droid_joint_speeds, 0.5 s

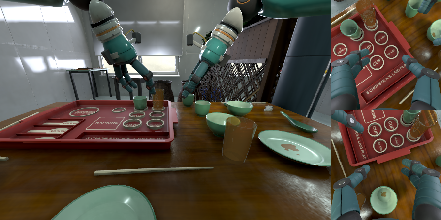R joints 96 60 -62 96 95 -65 71, 574 -70 880, 15 47 -87, 96 -28 1, 72, tips 0 -45 146, 12 44 147, -12 44 147. L joints 100 62 -68 109 -106 64 -56, 574 75 886, 38 -32 -87, -63 -78 1, 74, tips 0 46 146, 12 -45 147, -12 -45 147. Torso joints 392. Base. Head 0 21. Camera 189 0 957, 94 0 -35, 0 -100 0

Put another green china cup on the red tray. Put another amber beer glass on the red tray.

[-0.32, 0.45, 0.25, 0.43, 0.52, -0.33, -1.15, 0.43, 0.000, 0.000, 0.000, 0.000, 0.000, 0.000, 0.000, 0.000, 0.000, 0.17, -0.73, -0.09, -0.73, -0.16, 0.04, 0.06, 0.39, 0.000, 0.000, 0.000, 0.000, 0.000, 0.000, 0.000, 0.000, 0.000, 0.000, 0.000, 0.000, 0.000, 0.00, 0.00]
